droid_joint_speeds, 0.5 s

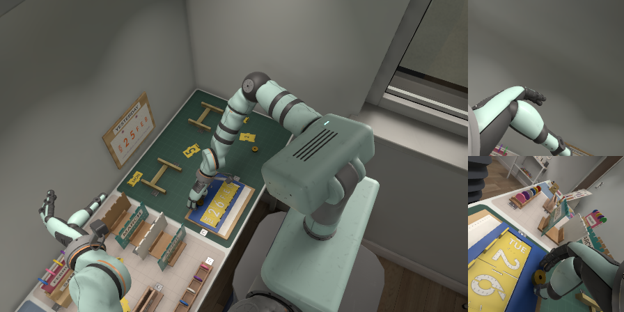R joints 86 45 -125 98 17 0 64, 415 -108 34, 1 0 -100, 27 96 0, 29, tips 7 18 104, 20 59 106, 6 59 106. L joints 60 97 -21 129 -120 51 -67, 452 201 587, 44 -85 -28, -89 -45 -1, 81, tips 13 10 103, 18 -89 104, 3 -89 105. Torso joints 320. Base. Camera 38 335 1196, 26 -49 -83, -88 -47 0

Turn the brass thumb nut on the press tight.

[0.02, -0.13, 0.02, -0.03, 0.07, -0.07, 0.05, 0.65, 0.009, 0.005, 0.000, 0.000, 0.000, 0.000, 0.000, 0.000, 0.000, 0.01, -0.01, -0.01, -0.01, -0.01, 0.01, -0.01, 0.00, 0.000, 0.000, 0.000, 0.000, 0.000, 0.000, 0.000, 0.000, 0.000, 0.000, 0.000, 0.000, 0.000]
